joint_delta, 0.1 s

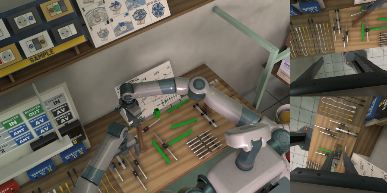R joints 105 -15 -97 51 -72 91 -33, 635 200 321, 0 -1 -100, 99 15 0, 37. L joints 119 68 -97 127 111 -100 60, 433 360 368, 0 0 -100, 0 -100 0, 128. Torso joints 755. Base. Camera -242 569 1666, 57 -30 -77, -53 -85 -6

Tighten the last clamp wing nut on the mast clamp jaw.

R500499500498500501500463 B500500500
